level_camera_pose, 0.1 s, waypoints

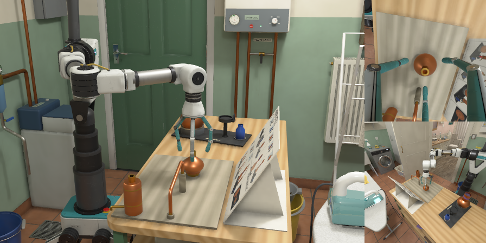R 35 601 1384, 0 100 0, 83 0 -56, 105, tips 0 -59 199, 51 30 200, -51 30 200. Base. Camera 1522, 0 33 95, 100 1 0
R509650596500600500583500444105t500500500i500500500m500500500 B500500500

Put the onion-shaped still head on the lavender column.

R509662596500600500583500445106
